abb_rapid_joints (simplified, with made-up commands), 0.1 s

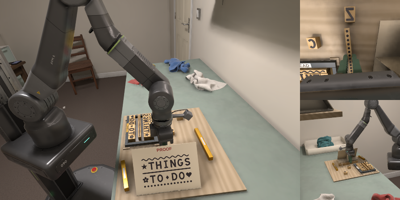R joints -21 46 94 0 40 -11, 522 106 36, 0 0 -100, 52 -85 0, 11. Torso joints 431. Base. Camera 681 -294 519, -38 76 -53, 92 39 -9
MoveAbsJ [-20.7,45.9,93.9,0.2,40.3,-10.7], v10, fine, tool0;
g_MoveTo 11.4;
Set_torso [431.4];
Set_base [0.0,0.0,0.0];

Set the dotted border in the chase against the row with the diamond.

MoveAbsJ [-20.7,45.1,93.8,0.2,41.1,-10.7], v40, fine, tool0;
g_MoveTo 9.1;
